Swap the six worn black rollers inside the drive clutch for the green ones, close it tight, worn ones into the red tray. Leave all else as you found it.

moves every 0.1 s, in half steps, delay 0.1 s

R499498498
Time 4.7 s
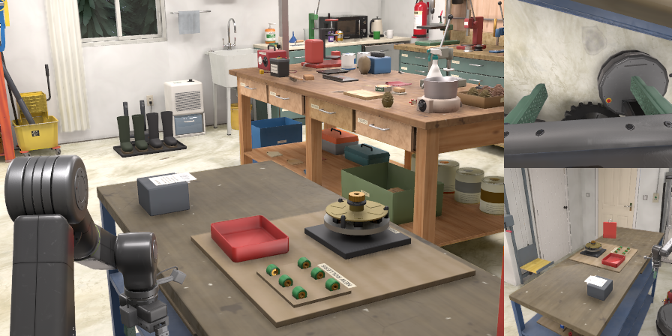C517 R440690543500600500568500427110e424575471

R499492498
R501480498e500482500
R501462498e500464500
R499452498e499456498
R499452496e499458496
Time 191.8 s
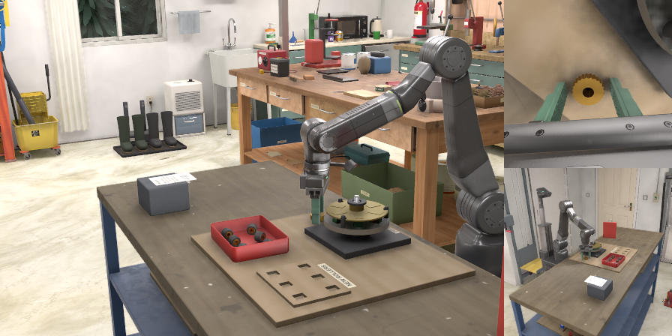C517 R539658654500600500477500403056e619553653

R500498500500500500460
R500498500500500500460
R502498499500500500460
R502498501500500500460
R502498501501500502490
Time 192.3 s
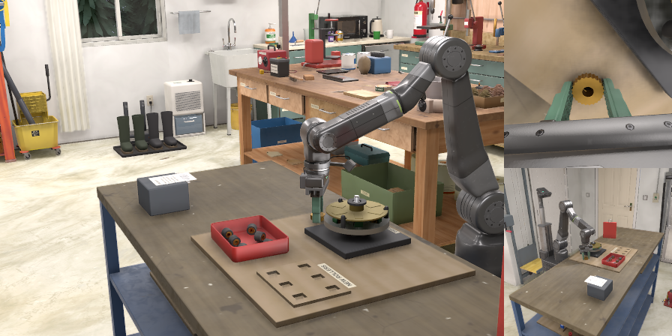C517 R539658654500600500477500403039e618553653

R502498499501500502490
R502498499500500500490
hold
hold
hold
hold
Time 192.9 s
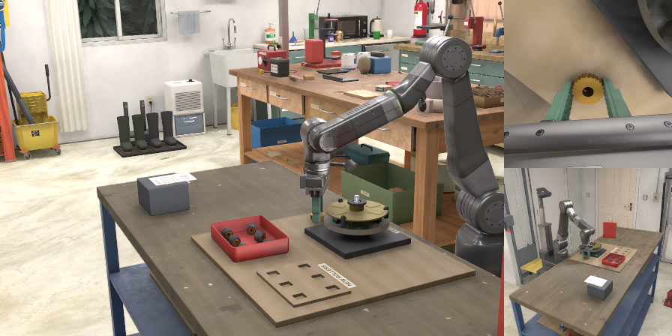C517 R538658654500600500477500403039e619553653

hold
hold
hold
R504498499
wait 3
R502476499
R504448499500498500500
R508424492500488500500
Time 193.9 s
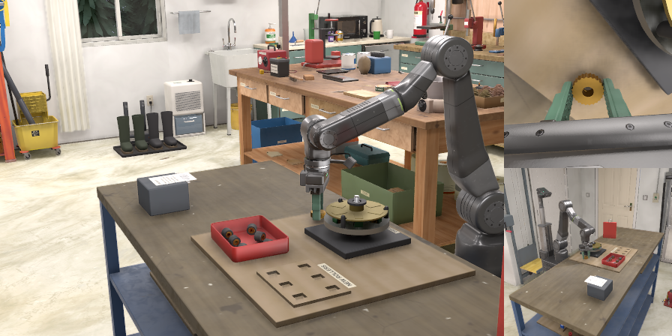C517 R539655654500600500477500403039e620552653

R513412480500476500500
R526414458500468500500
R538428441500466500500
R545444426500466500500
R547456420498464499500
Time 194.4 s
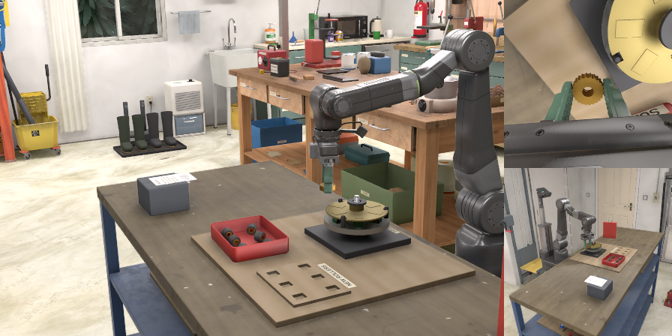C517 R545633643499600500502500400039e632549654

R551464417498464499500
R551470419500466500500
R544484429500470500500
R533500444498476499500
R518514466498486499500
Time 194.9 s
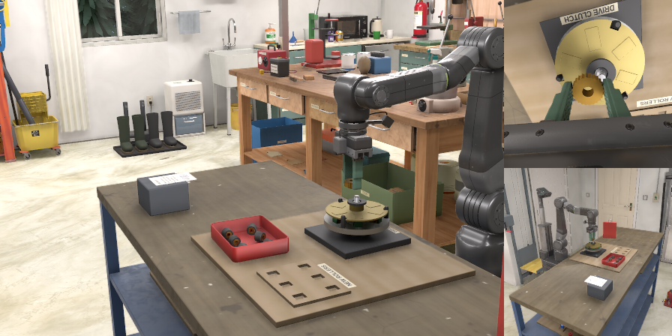C517 R558626622500600500533500406039e642548654

R509522487500494500500
R503522497500498500500
R500520500
R501512502
hold
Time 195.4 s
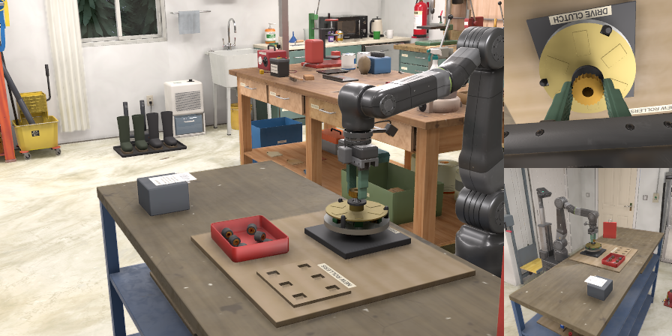C517 R559631619500600500538500407039e642548653

hold
R504504501500516500500
R504504501499538498500
R504504501499568498500
R504504501500594500500
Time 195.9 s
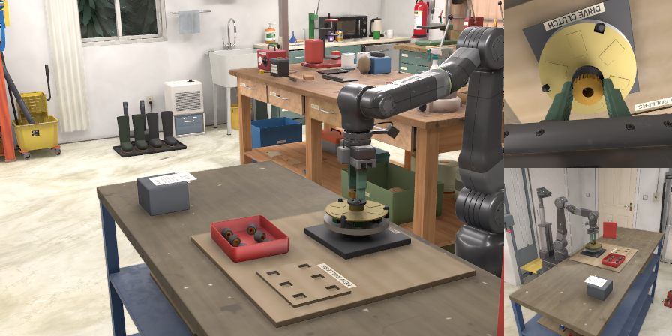C517 R559631619500600500519500402039e642548653

R504502501499606498500
R504502501499608498500
R504502501500608500500
R504502501500610500500
R504502501499610498500
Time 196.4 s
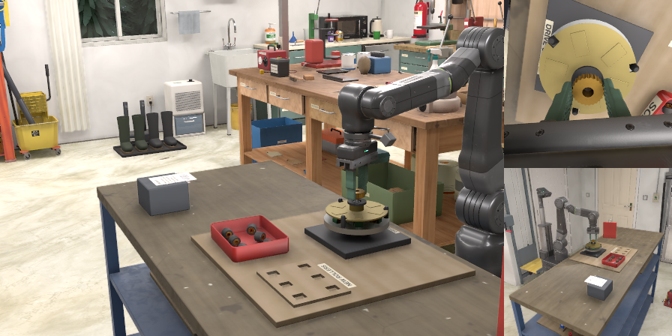C517 R559631619499600500428500431039e642548653

R504502501499610498500
R504502501500610500500
R504502501500608500500
R504502501498608501500
R504502501500610500500
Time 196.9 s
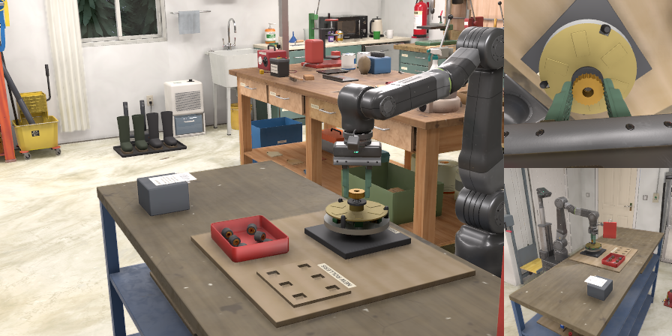C517 R559631619500600501404500527039e642548653

R504502501500610500500
R504502501500608500500
R504502501500608500500
R504502501500610500500
R504502501500610500500
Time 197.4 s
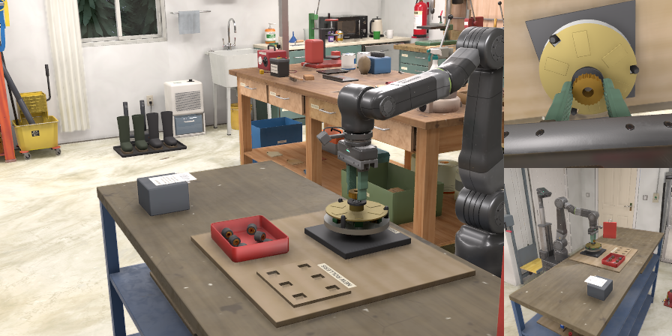C517 R559631619500600501473499596039e642548653

R504502501500608500500
R504500501500608500500
R504500501500610500500
R504500501500610500500
R504500501500610500500
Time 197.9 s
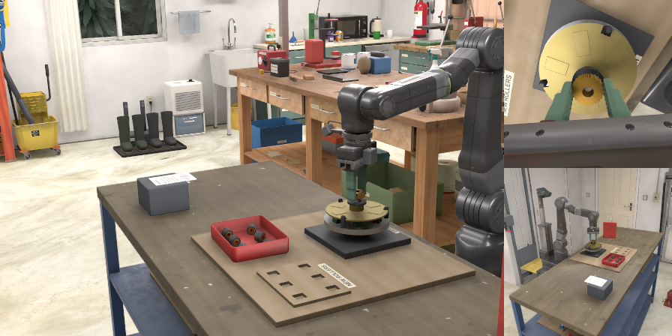C517 R559631619500600501569500572039e642548653

R504500501500610500500
R504500501500608500500
R504500501500608500500
R504500501500610500500
R504500501500610500500
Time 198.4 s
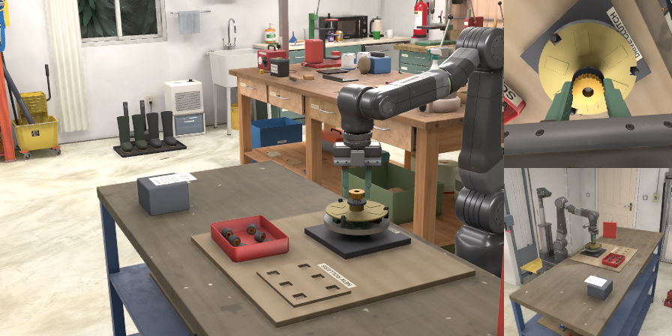C517 R559632619500600500598500478039e642548653

R504500501500602500500
R504500501500564500500
hold
hold
hold
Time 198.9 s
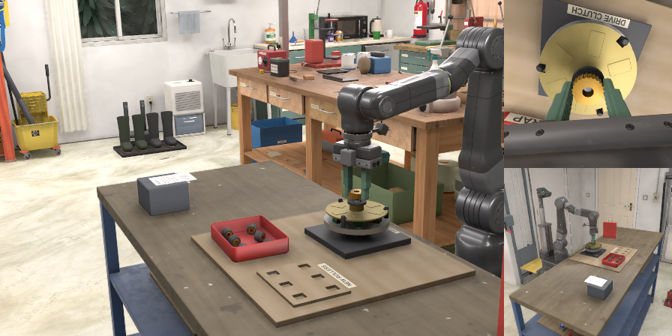C517 R559632619500600500569500428039e642548653

R504500501500500500510
R504500501500500500508
hold
hold
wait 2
R500498500500492500500
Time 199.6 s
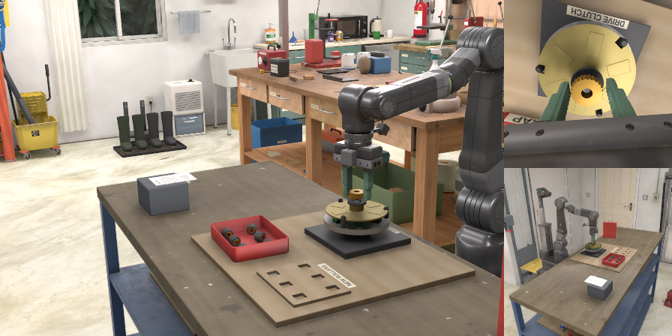C517 R560632619500600500569500428047e642548653

R500498500500476500500
R500498500500450500500
R501498502500420500500
R501498502500400500500
R500500500498392501500
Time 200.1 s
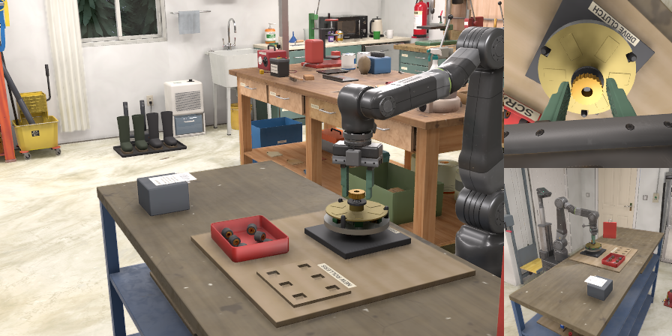C517 R559631619500600500595500468047e642548653

R502500499500392500500
R502500501500394500500
R501498502500392500500
R501498502500392500500
R502500499500394500500
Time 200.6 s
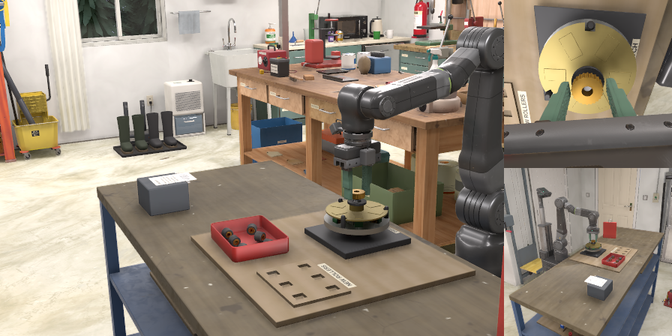C517 R559631619500600500576500565047e642548653

R502500499500394500500
R501500502500392500500
R501500502500392500500
R500500500500392500500
R500498500500392500500
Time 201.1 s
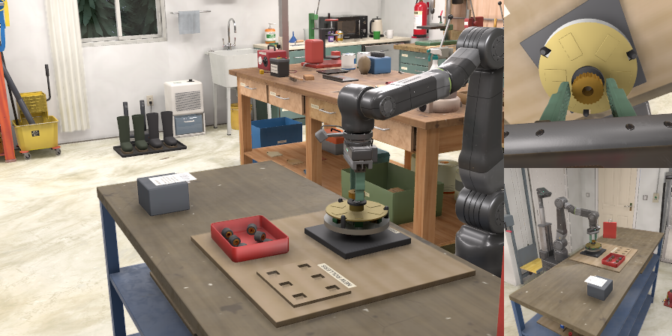C517 R559631619500600500484500599047e642548653

R502498501500394500500
R502500501500394500500
R500500500500392500500
R500500500500392500500
R502498501500392500500
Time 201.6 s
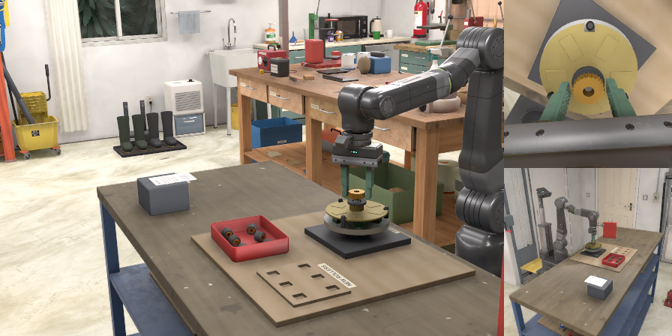C517 R559631619500600500407500537047e642548653

R502498501500392500500
R500500500500394500500
R500500500498394501500
R500500500498392501500
R502498501501392502500
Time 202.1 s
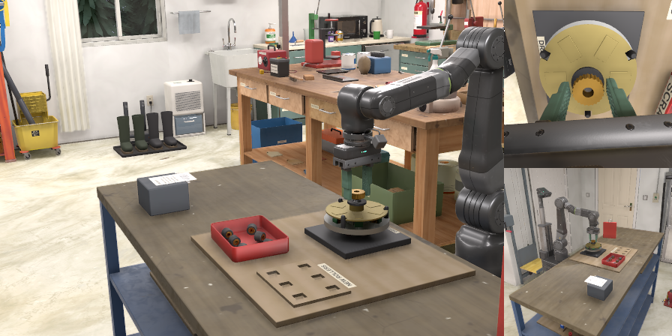C517 R559631619500600500420500439047e642548653

R502498501501392502500
R502500501500392500500
R500500500500394500500
R500500500500394500500
R501500502500418500500
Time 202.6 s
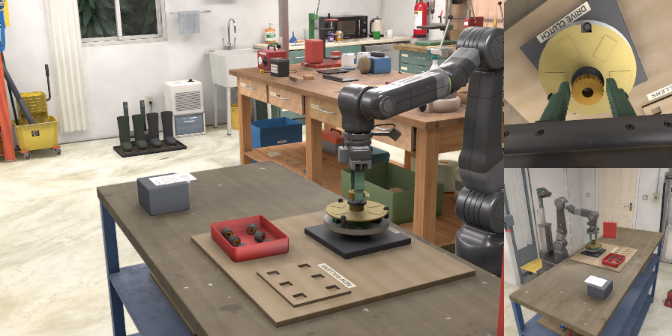C517 R559631619500600500511500401047e642548653

R501498502500460500500
hold
R502500499
R502500499500502500460
R502500499500500500460
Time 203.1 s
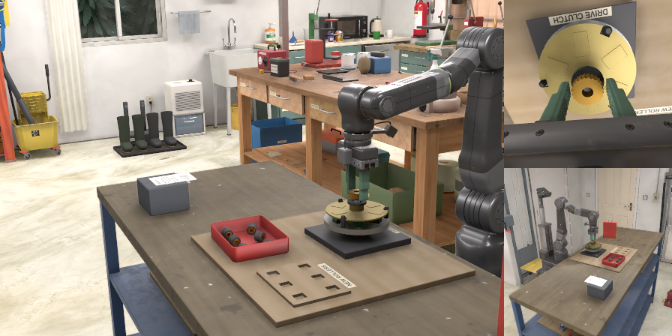C517 R559631619500600500538500408047e642548653

R501500502498500501460
hold
hold
R502498499500500500490
R502500499500508500490
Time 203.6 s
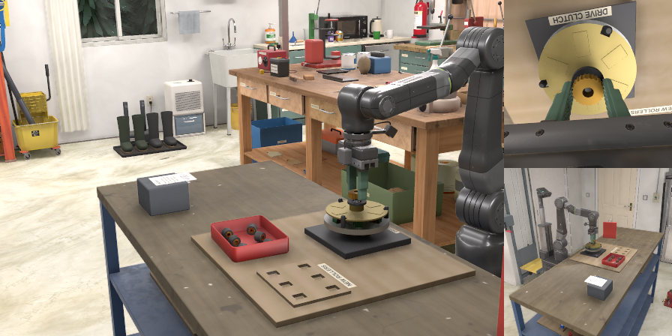C517 R559631619500600499538499407038e642548653

R502500499500524500490
R502502499500552500500
R502502499500582500500
R502502499500600500500
R502502499500606500500
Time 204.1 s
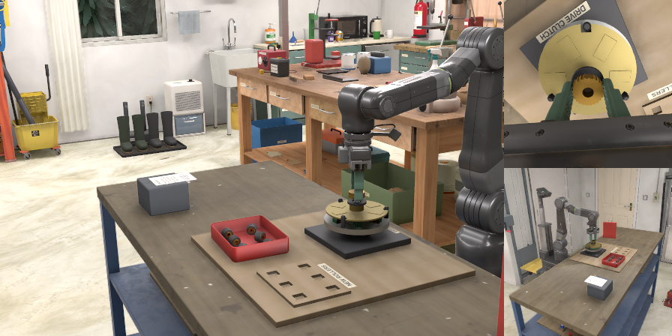C517 R559632619500600500490499400038e642548653

R502502499500608500500
R502502501499608498500
R502502501499608498500
R502502501499608498500
R502500501499608498500
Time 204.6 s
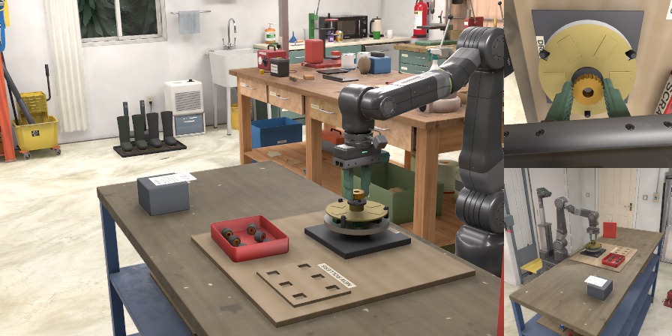C517 R559632619499600500410499457038e642548653

R502500501499608498500
R502500501499608498500
R502500501499608498500
R502500501499608498500
R504500501499608498500
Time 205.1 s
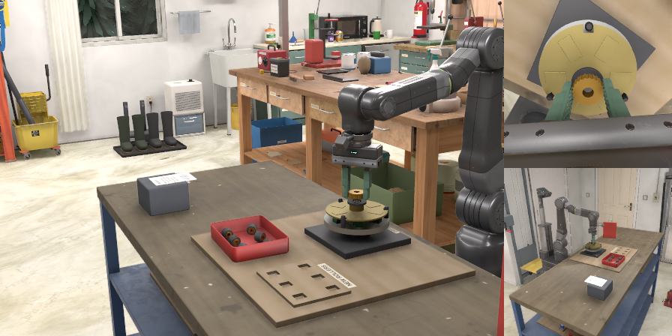C517 R559632619500600501417499556038e642548653

R504500501498608501500
R504500501498608501500
R504500501498606499500
R504500501498606501500
R504500501498608501500
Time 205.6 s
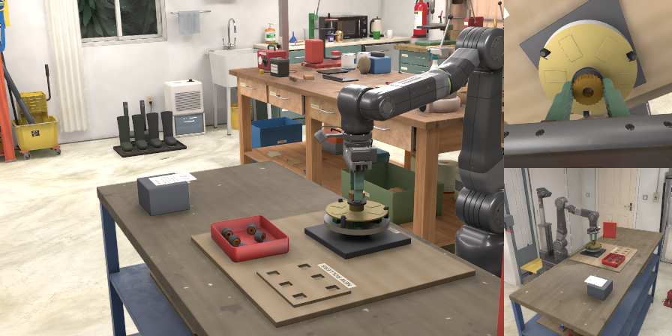C517 R559632619500600501505499600038e641548653

R504500501498608501500
R504500499498608501500
R504500499498608501500
R504500499498608501500
R504500499498608501500
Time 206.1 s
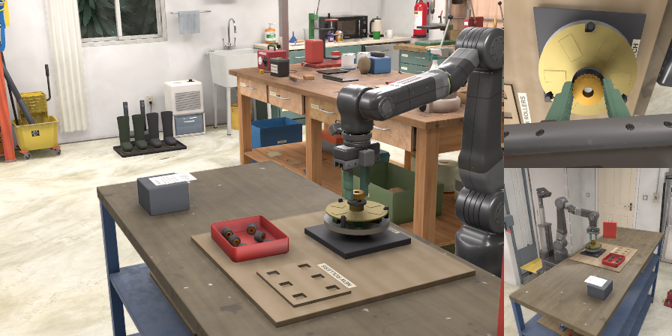C517 R559632619501600501588499547038e641548652

R504498499500606500500
R504498499500606500500
R504498499500608500500
R502498499500608500500
R502498499500582500500
